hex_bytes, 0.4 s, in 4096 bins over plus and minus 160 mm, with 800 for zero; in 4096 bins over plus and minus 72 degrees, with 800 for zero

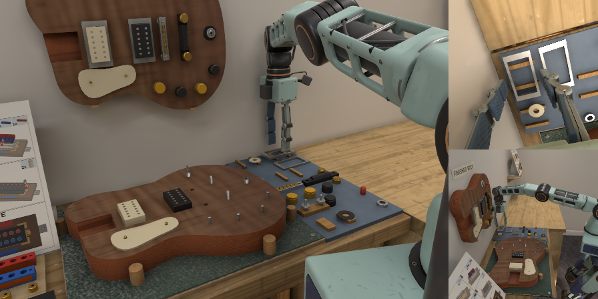R 137 353 969, 0 100 0, 44 0 -90, 59. Base. Camera 412, -2 36 93, 100 5 0

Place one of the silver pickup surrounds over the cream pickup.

8037FE89E80080080091C800800800
